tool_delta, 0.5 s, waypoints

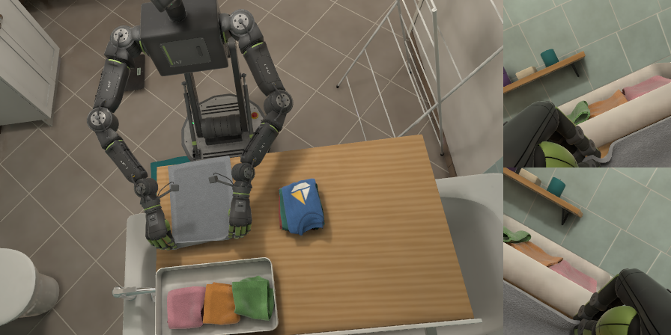R -432 1348 267, 26 83 -50, 11 -54 -84, 0, tips 17 44 125, 23 54 127, 5 49 127, -13 47 122, -27 49 109. L -217 1348 298, -24 80 -55, -10 54 84, 0, tips 15 -40 124, 21 -52 126, 3 -48 125, -12 -47 121, -28 -49 109. Base. Camera 2248, -10 92 38, 99 11 0

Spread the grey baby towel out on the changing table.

R504479491490500498500t504543476i495473487m500487492r500501500l500500500 L501522490509500503500t505464479i497524487m502510494r500500500l500499500 B500500500
